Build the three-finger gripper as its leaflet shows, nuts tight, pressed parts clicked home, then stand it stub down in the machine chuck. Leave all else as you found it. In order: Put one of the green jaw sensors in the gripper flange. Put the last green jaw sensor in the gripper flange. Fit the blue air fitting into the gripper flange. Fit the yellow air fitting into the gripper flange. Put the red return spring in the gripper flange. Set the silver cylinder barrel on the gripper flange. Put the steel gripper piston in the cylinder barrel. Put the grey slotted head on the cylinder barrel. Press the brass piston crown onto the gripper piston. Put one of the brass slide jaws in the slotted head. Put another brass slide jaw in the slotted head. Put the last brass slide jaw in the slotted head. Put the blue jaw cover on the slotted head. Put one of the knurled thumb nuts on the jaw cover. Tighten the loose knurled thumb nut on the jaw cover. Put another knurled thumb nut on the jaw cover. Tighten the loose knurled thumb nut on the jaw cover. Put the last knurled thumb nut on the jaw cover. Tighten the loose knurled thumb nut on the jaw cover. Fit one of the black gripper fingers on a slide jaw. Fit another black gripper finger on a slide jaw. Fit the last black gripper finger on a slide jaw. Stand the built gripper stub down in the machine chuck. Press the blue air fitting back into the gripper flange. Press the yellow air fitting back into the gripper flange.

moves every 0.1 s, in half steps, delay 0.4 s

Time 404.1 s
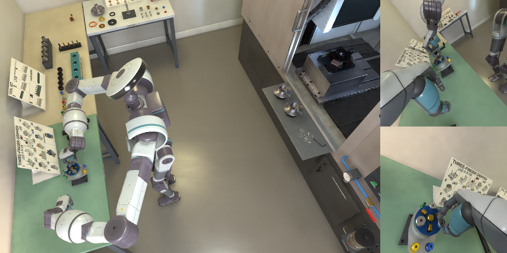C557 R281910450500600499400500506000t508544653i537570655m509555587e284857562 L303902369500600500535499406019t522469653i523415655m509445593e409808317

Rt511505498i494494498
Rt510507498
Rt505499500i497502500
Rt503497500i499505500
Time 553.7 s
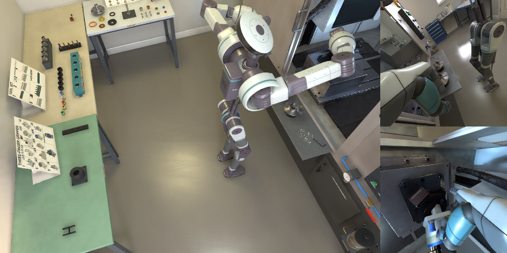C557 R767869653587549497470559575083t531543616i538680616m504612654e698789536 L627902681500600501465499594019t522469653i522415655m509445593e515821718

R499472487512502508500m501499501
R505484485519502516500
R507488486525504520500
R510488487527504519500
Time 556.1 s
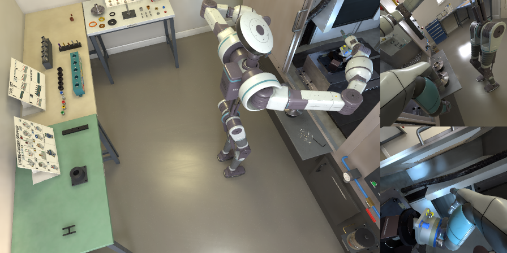C557 R768854642549574546472464589082t529544616i538680616m506611655e704819492 L628901681500600501465499594019t522469653i522415655m509445593e515821718

Rt499496515i497487514m500503500
Rt496478532i495475524m500509500
Rt493453533i494464528m500515500
Rt493448519i495466522m500515500
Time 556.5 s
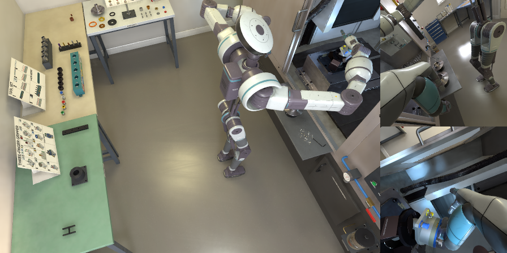C557 R768854643549574546472464589082t529544616i538680616m506611655e704819492 L627901681500600501465499594019t522469653i522415655m509445593e515821718

Rt496464504
Ri498486506
Rt500496499
Ri500496502
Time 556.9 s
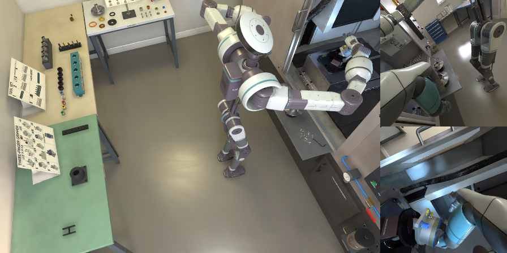C557 R768854643549574546472464589105t524512652i532650644m506623655e704819492 L627901681500600501465499594019t522469653i522415655m509445593e515821718

Rt500499500
hold
hold
hold
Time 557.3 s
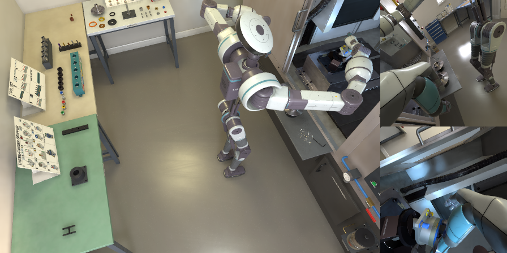C557 R768854643549574546472464589119t521487652i530631653m506630655e704819492 L627901681500600501465499594019t522469653i522415655m509445593e515821718

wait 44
R504508505501500502500
R509516512
R516528517499500503500
R519532520e502518532
R520536522
R522536522
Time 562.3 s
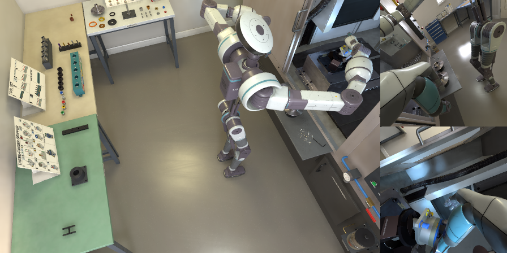C557 R768854643549574546472463589119t521486652i530630653m506630655e704820493 L627901681501600501465499594019t522469653i522415655m509445593e515821718

R522534522498500501500
R521536520
R516528519
R512526514500502500500
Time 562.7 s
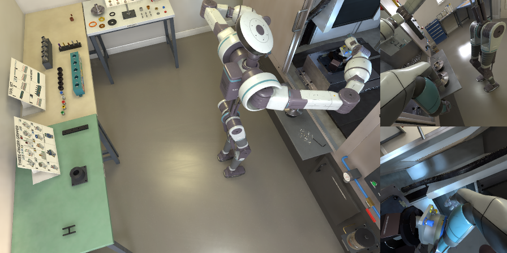C557 R772861647548575546472463589119t521486652i530630653m506630655e704825499 L627901681500600501465499594019t522469653i522415655m509445593e515821718

R508514510
R506510504
hold
R501502502
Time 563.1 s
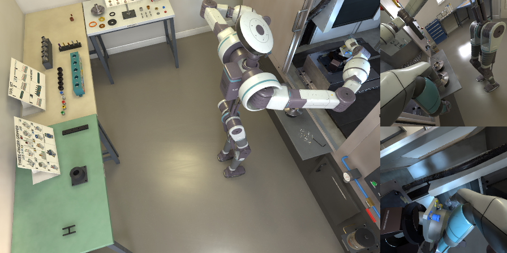C557 R776868651547576545472464589119t521486652i530630653m506630655e704832507 L627901681500600501465499594019t522469653i522415655m509445593e515821718

hold
hold
hold
hold
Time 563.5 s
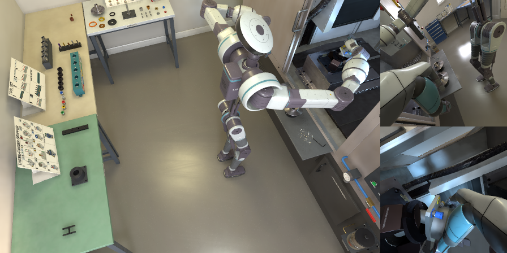C557 R777871653547576545473464589119t521486652i530630653m506630655e703834509 L627901681500600501465499594019t522469653i522415655m509445593e515821718

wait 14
Rt500504502i500497501
R497498499t500508501i500493501m500497499
Rt500511501i500490501m500493500
R497496497t500511500i500490500m500491500
Rt500511500i500490500m500489500
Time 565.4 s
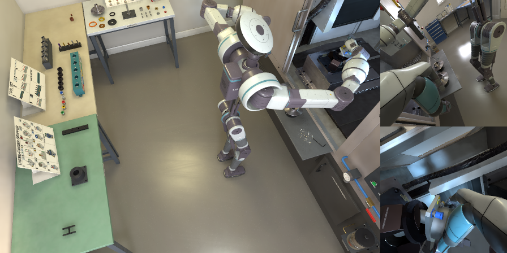C557 R777871653547576545473464589119t521486652i530630653m506630655e703833509 L627901681500600501465499594019t522469653i522415655m509445593e515821718

R499498498t500511500i500490500m500489500
Rt500506500i500490500m500489500
Rt500503500i500501500m500495500
Rt500514501i500494501m500499500
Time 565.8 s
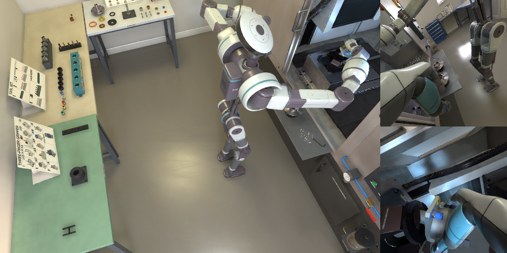C557 R777870652547576545473464589103t522498653i530619655m506623655e703833508 L627901681500600501465499594019t522469653i522415655m509445593e515821718

Rt500527500i500487501m500497500
Rt501535497i499479499m500493499
Rm500492499
Ri499478499m500491499
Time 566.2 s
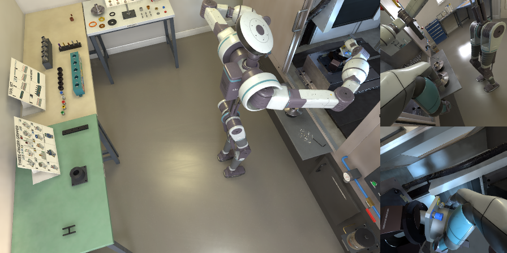C557 R777870652547576545473464589089t522503653i530612655m506612655e703833508 L627901681500600501465499594019t522469653i522415655m509445593e515821718

hold
Rt501532497i500479500
Rt501531498i500480500m500493500
Rt501529498i500481500
Rt501528498i499482500
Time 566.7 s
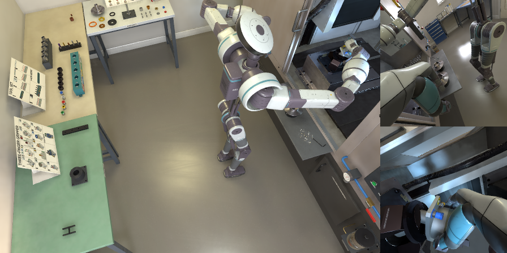C557 R777870652547576545473464589086t522506653i530612655m506612654e703833508 L628901681500600501465499594019t522469653i522415655m509445593e515821718

R496498501
R494496502499500496500
R493496503499500492500
R491494504498498490500
R488492503496498489500e504476494
R486492503495500487500e504468494
R484490504496500484500e503464492
R480488504496498484500
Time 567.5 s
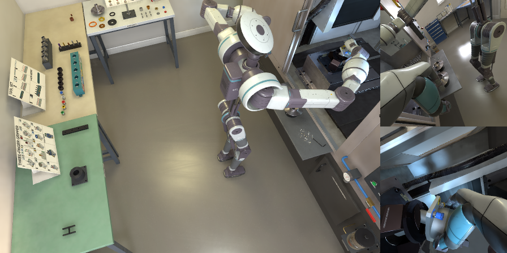C557 R777870652549575544473465590086t522506653i530612655m506612655e704832507 L628901681500600501465499594019t522469653i522415655m509445593e515821718

R480488504495498483500
R480488504493498483500t499528498m500494499
R480488504494500485500
R480488504495500487500
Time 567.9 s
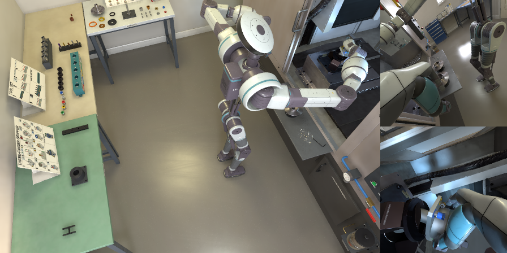C557 R776870653556571542470470590086t523506653i529612655m505612655e704827506 L628901681500600501465499594019t522469653i522415655m509445593e515821718

R482488503497498488500
R486490502499498492500t498527498i500483500
R489490500499498496500
hold
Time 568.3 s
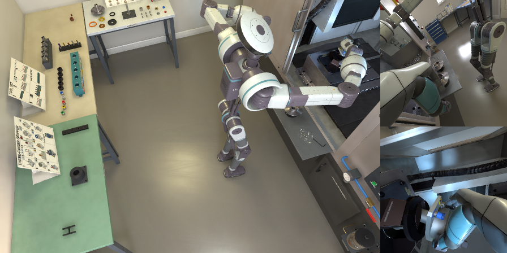C557 R774869653563566540467477591085t523506653i529612655m505611654e705819506 L628901681500600501465499594019t522469653i523415655m509445593e515821718

hold
R490488502499500498500t497528498
R488486503498500494500e501492497
R486482503499498492500e500500496
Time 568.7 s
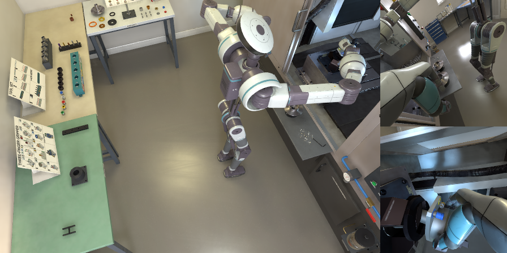C557 R773869653567563539465480592086t523506653i530612655m505612654e705814507 L628901681500600501465499594019t522469653i523415655m509445593e515821718

R487482501498498490500e500508494
R486480502497500488500e500508494
R486480502497500486500t497529498i499482500e500514494
R484478504496500484500t500529498i499483500m500494500e500520494
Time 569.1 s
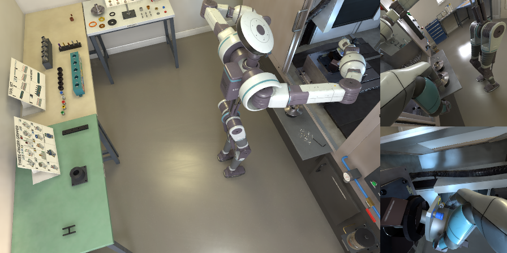C557 R772869654568563538465482592086t523506653i530611655m506612654e705813507 L628901681500600501465499594019t522469653i523415655m509445593e515821718

R486474503496500484500
R482482503496500484500
R479480502498500484500
R481482501498500486500t496530497i498482500
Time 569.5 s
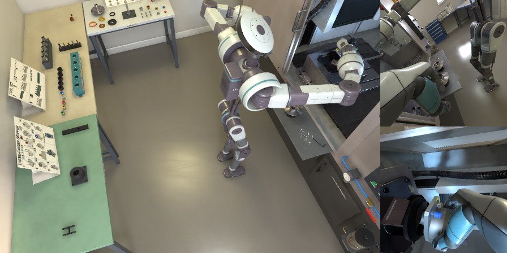C557 R771869654572559537464487592085t524506654i531611655m507611654e705816506 L628902681500600501465499594019t522469653i524414655m509445593e515821718

R486484502498500486500
R489488500497500488500
R489492500499500492500
hold
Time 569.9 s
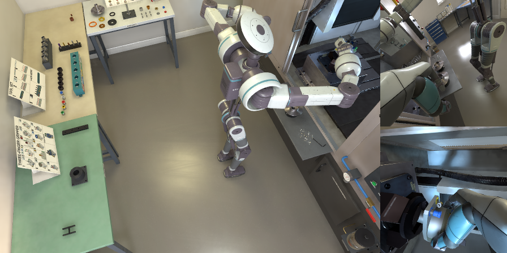C557 R769866655578552534463495593085t527507654i532612655m507612655e705821505 L628901681500600501465500594019t522469653i524414655m509445593e515821718

hold
hold
hold
R492494497
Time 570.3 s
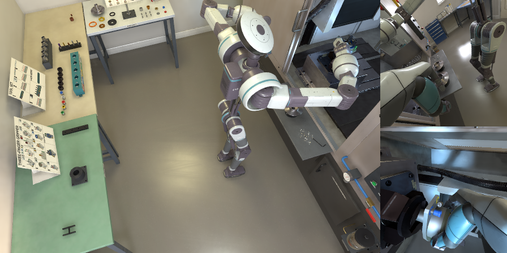C557 R768865656582546533463500593085t529507654i532612655m507613655e704824505 L628901681500600501465500594019t522469653i524414655m509445593e515821718

R492496497
R494500496
R495502498
R493504499
R493502499
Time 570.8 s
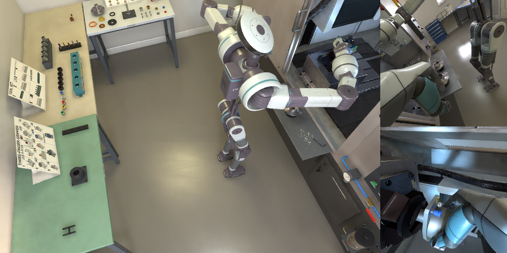C557 R768865655583546533463500593085t529507654i532612655m507613655e704825505 L628901681500600501465499594019t522469653i524414655m509445593e515821718

R493500499
R493502499
R493502499
R493500499
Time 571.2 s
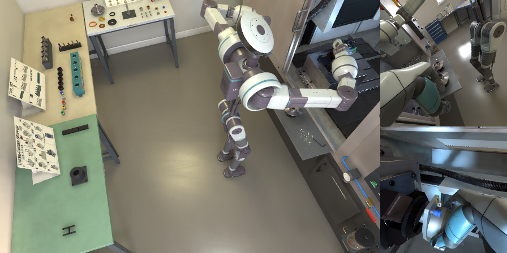C557 R768868655582546533463500593085t529507654i532612655m507613655e704827505 L628902681500600501465499594019t522469653i524414655m509445593e515821718

R493498499
R493500499
R493498499
R493496499
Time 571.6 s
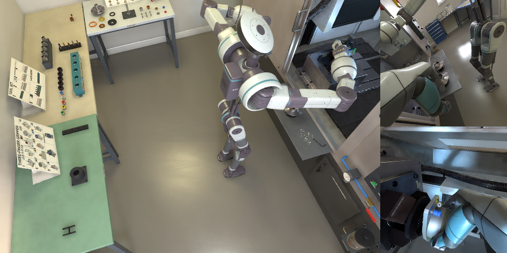C557 R768870655583546533463500593085t529507654i532612655m507613655e704829505 L628902681500600501465499594019t522469653i524414655m509445593e515821718

R493496499
R493496499
R493496499
R495492498
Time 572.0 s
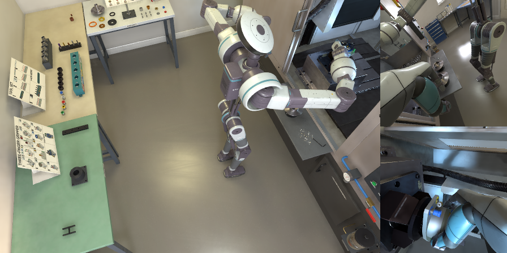C557 R768872655582546533463500593085t529507654i532612655m507613655e704830505 L628902681500600501465499594019t522469653i524414655m509445593e515821718

R495494498
R495496498
hold
R497496497
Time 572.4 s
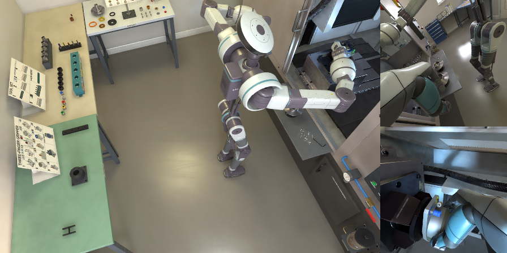C557 R768873655583546533463500593085t529507654i532612655m507614655e704831505 L628902681500600501465499594019t522469653i524414655m509445593e515821718

Rt497530497i498481500m499491499
hold
hold
R497496499
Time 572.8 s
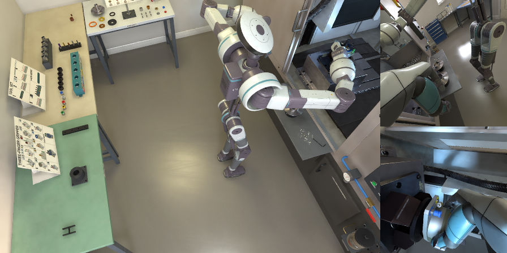C557 R767874655583545533463500593086t527508654i532612655m507614655e704832505 L628902681500600501465499594019t522469653i524414655m509445593e515821718

R497498499
R499500498
R499500498t500529497
hold
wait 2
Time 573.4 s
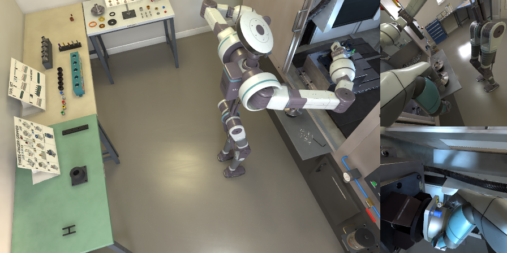C557 R767874655583545534463500593086t526508654i531613655m506614655e703832505 L627902681500600501465499594019t522469653i524414655m509445593e515821718

R497492499 L503486501501500497500
Rt503529498i499480500
L502490499
hold
R500500500t501517500i499488501m500494500
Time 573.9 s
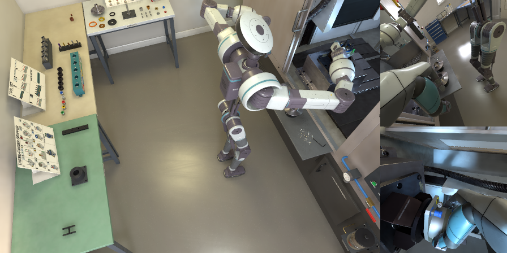C557 R767874655583545534463500593085t525508654i531613655m506615655e703833505 L627902681500600501465499594019t522469653i524414655m509445593e515821718

Rt500503500i500498500m500499500
Rt499500500i500501500m500501500
R502500499t500499500m500501500
Ri500501500m500501500
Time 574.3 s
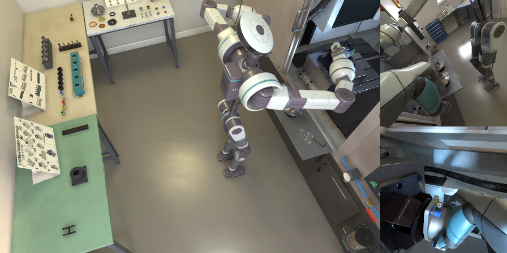C557 R767874655583546533463500593085t526508654i531613655m506614655e704832505 L628900681501600501465499594019t522469653i524414655m509445593e514821718

Rt501499500m500501500
Rt501497500i500504500m500504500
Rt499490500i500508500m500509500
Rt498488500i499511500m500510500
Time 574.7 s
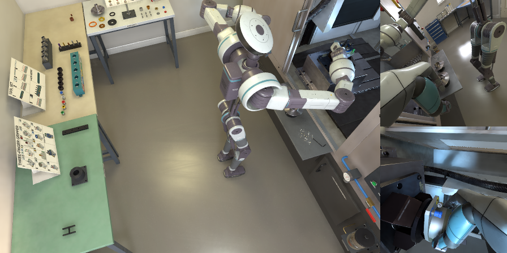C557 R767874655583545534463499593089t524506654i531615655m506616655e703833505 L628900681501600501465499594019t522469653i523415655m509445593e514821718

Rt497487499i499510499m500510500
Rt498490498
hold
hold
